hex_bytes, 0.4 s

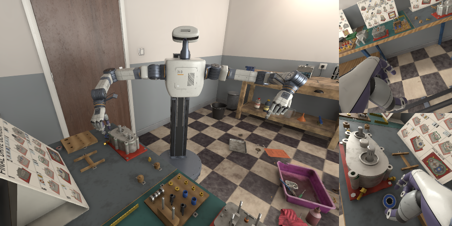R -363 482 812, 24 97 -1, -5 0 -100, 32, tips 15 14 124, 15 79 125, 6 43 74, -10 40 66, -22 39 59. L 535 355 782, -26 95 17, 57 1 82, 41, tips 15 -8 124, 15 -85 126, 7 -44 74, -10 -40 66, -21 -39 60. Base. Camera 1379, 0 41 91, 100 -1 0

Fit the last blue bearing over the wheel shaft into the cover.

7EF80985C800800800AAC80080080080080080080080080080080080080080080080080080080080080091E800800800800800800800800800800800800800800800800800800
